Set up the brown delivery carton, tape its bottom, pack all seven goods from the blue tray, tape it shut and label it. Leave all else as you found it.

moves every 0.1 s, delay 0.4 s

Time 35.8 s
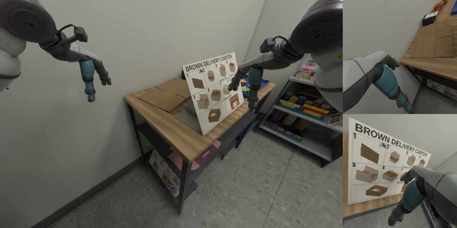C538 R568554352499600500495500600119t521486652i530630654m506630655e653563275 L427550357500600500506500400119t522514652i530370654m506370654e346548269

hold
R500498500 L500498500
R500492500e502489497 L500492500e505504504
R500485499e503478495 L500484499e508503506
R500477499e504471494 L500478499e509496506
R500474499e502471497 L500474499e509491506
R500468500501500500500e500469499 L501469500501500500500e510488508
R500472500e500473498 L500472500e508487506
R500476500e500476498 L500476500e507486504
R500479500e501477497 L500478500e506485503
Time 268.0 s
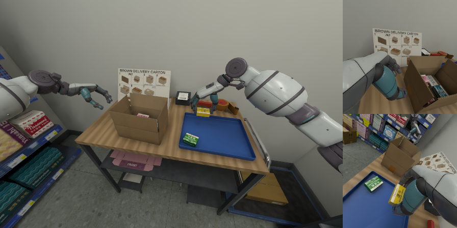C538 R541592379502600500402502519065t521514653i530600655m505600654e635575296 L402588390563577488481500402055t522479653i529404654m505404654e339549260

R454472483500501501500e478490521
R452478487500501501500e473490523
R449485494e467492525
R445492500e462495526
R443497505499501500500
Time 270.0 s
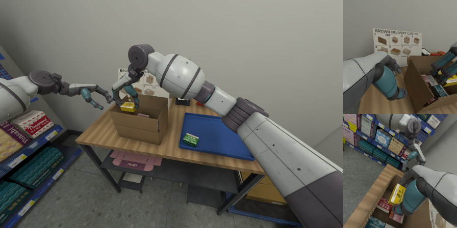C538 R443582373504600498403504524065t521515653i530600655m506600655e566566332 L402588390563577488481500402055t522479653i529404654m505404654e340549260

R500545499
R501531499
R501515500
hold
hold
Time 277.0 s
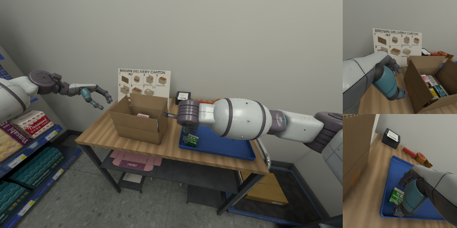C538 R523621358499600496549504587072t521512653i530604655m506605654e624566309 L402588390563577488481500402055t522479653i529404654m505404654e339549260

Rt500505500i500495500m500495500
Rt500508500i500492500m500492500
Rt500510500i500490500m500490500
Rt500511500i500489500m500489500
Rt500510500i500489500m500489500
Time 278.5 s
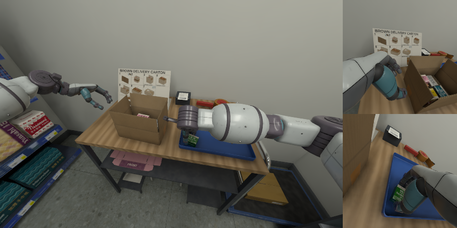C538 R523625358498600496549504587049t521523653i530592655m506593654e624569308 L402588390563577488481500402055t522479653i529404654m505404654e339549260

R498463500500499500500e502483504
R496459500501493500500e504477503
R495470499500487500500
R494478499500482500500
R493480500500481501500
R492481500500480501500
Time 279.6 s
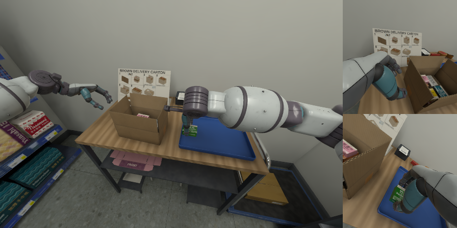C538 R519605358499600497517503598049t521522653i530592655m506592655e628558307 L402588390563577488481500402055t522479653i529404654m505404654e339549260

R491480500500480501500
R491480500500480501500
R491481499500481501500
R492481499500481501500e506490496
R492480499500480501500
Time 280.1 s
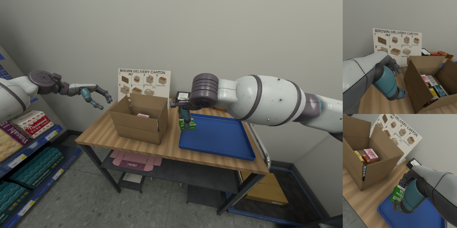C538 R515595357500600497482503598049t521522653i530592655m506592655e632552305 L402588390563577488481500402055t522479653i529404654m505404654e339549260

R492480500500480501500
R491481500500480501500
R491481500500480501500
R490482500500480501500
R489484500500480501500
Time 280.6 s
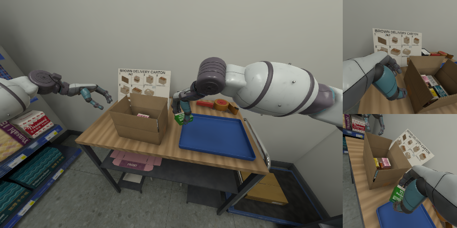C538 R510585357501600498449502586049t521522653i530592655m506592655e634548304 L402588390563577488481500402055t522479653i529404654m505404654e339549260

R488486501500480501500
R485488501499481501500e490496509
R476487504499483500500
R466487506500485500500
R454492509500487499500
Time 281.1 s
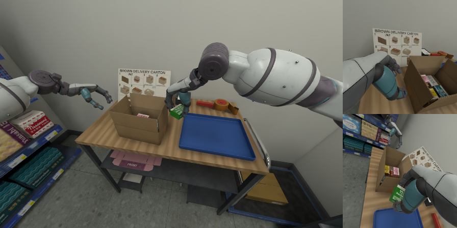C538 R505576357501600499422501563049t522522653i530592655m506592655e633546305 L402588390563577488481500402055t522479653i529404654m505404654e339549260

R447498511499488499500e451498532
R443501512499489499500e448497531
R445503512500489499500e448499527
R455512509500491500500e457506520
R468525506500493500500
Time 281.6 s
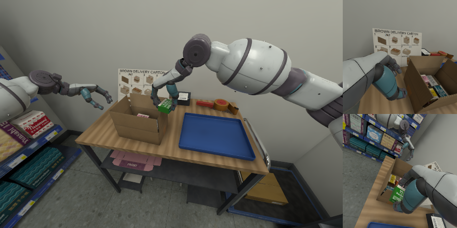C538 R489571360502600499408502539049t521522653i530592655m506592655e620544315 L402588390563577488481500402055t522479653i529404654m505404654e339549260

R484541503
R495551502
R501558500e506529495
R502559499e506527494
R501557499e505527494
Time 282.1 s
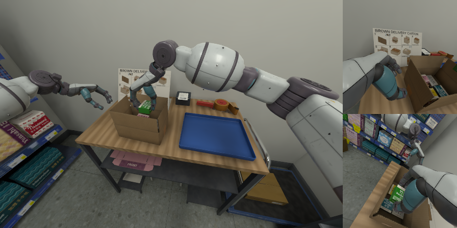C538 R466577364504600498403504524049t521523653i530592655m506592655e597546327 L402588390563577488481500402055t522479653i529404654m505404654e340549260

R500554499e502528494
R500544499e501523495
R500530499
R500515499
R500505500
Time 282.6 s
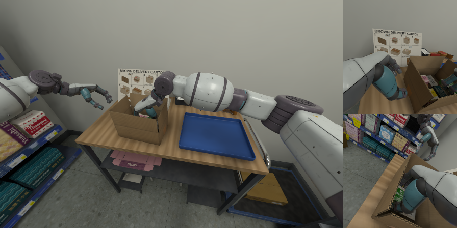C538 R466603364503600498403504524049t522522653i530592655m506592655e597560325 L402588390563577488481500402055t522479653i529404654m505404654e339549260

hold
hold
hold
R500500500
hold
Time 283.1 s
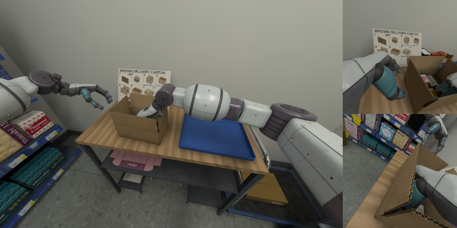C538 R466616364503600498403503524049t522522653i530592655m506592655e598567324 L402588390563577488481500402055t522479653i529404654m505404654e339549260

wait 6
Rt500508499i499495499m500497499
Rt500502500i500498500m500499500
Rt500499500i500501500m500501500
hold
Ri500501500m500501500
Rt500499500i500501500m500501500
Rt500497500i500503500m500504500
Rt500495500i500506500m500505500
Rt500497500i500504500
Rt500499500
R500495500 L503500500t500503500i500498500m500498500
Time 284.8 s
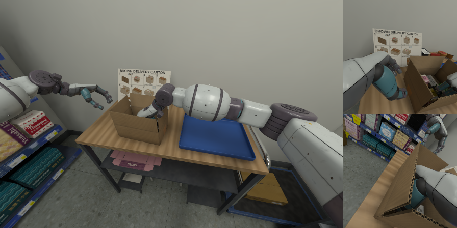C538 R466616364503600498403503524053t521520653i530594655m506594655e598567324 L402588390563577488481500402055t522479653i529404654m505404654e339549260

R500478500 L514502501499500497500t500506500i500494500m500494500
R500458501 L527504502499500495500t500509500i500491500m500491500
R500447501e499472506 L534505502499499494500t500510500i500490500m500490500
R500446500e498470506 L532504502499499494500t500509500i500492500m500492500
R500445500e497471505 L519503501
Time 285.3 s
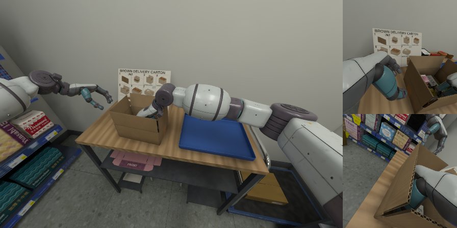C538 R466615364503600498403503524061t521517653i530598655m506599655e598567324 L403588390563577488481500402058t522481653i530403654m505403654e339549260

R500446501t500499500i500502500m500502500e497473504 L507501500
R502450503t500495500i500505500m500505500e498475503
R506457506501500502500t500492500i500509500m500508500e501481501
R513471511502500508500t500490500i500510500m500510500
R520486515503500514500t500489500i500511500m500511500
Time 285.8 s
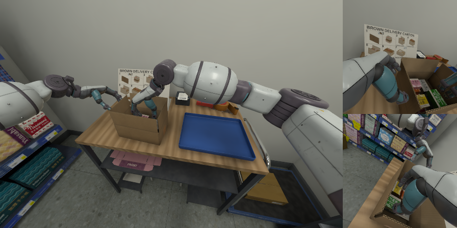C538 R466591364503600499403503524061t521517653i530598655m506599655e597554326 L416590391569571487482500402082t521493653i530391654m505391654e341552264

R526497519504500518500t500489500i500510500m500511500
R527500521505500519500t500489500i500510500m500511500
R526504520504500519500
R522510517504500517500
R515524513503500512500e520529481
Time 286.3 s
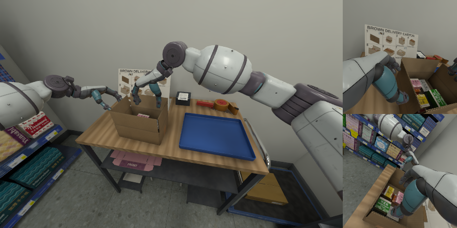C538 R471573369490599502403490524089t521504654i530613655m506613655e603550324 L416590391570571487482500402083t521494653i530391654m505391654e341552264

R509534508
R504527504
hold
hold
hold
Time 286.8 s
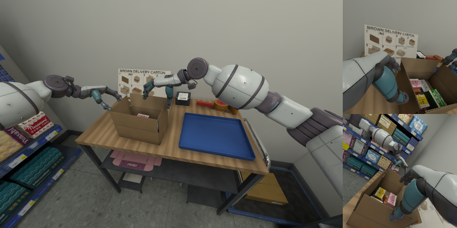C538 R480578378464593508410463522106t521495654i530621655m506622655e617566314 L416590391569571487482500402083t521494653i530391654m505391654e341552264

R498500500 L502500500
R490500502 L512500498500501500500
R480500504500501500500 L522500496500502500500
R473502506 L528501494501503500500
R473504507 L529504493501504500500e503500506
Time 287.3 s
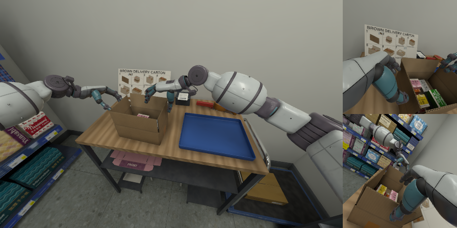C538 R481583379464593509410463522106t521495654i530621655m506622655e618569312 L416590391570571487482500402083t521494653i530391654m505391654e341552264

R474508506t500502500 L530506492e503500506
R475511506t500505501 L530507492501502499500i502501500e503501506
R477515506500500500500 L527511493502501499500
R479519505500500498500t500508502e482503508 L522515494503501499500
R481523505499500494500t501509502e480498510 L514519495504500499500
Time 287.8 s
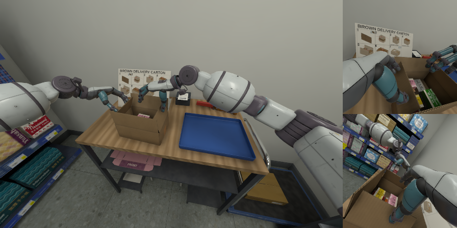C538 R471583381465593508410464523111t521490652i530621655m506622655e611569317 L427591388569571485478501402083t521494653i528390654m505391654e342552265

R483525505498500490500t501510502e477492512 L509520496504501498500m501499501
R484526504497500486500t501510502 L504519498504501498500
R487525503496500484500t501509502 L501517500503502499500
R490524503495500483500t500508501 L499514500502502499500
R493521503496500483500 L499511500502502499500
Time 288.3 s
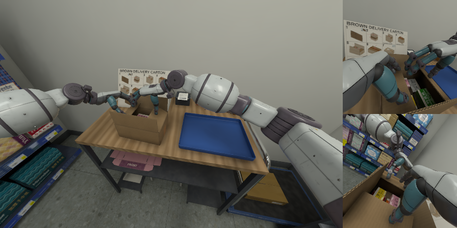C538 R461592383471595507408470523110t521491653i530621655m506622655e600570322 L437596386569571489478506403083t521494653i530391654m505391654e342554266

R495514502498500489500 L499508500t497499500
R498506501500500495500t500503500
R501503500t500501500 L499501501
hold
Rt500499500
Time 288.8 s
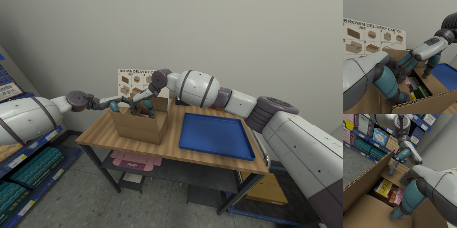C538 R457603384496600500403496524103t522498654i530621655m506622655e585563329 L438602385570570490475511404083t524494653i530391654m506390655e343559265

Lt498500500
Rt499497500 L496500501t499498500i500503500m500502500
L480494506t499494500i500507500m500505500
Rt499497500 L461487510500501500500t500491500i500509500m500508500
Rt500497499m499500499 L451484510t500489500i500505501m500510500e496496494
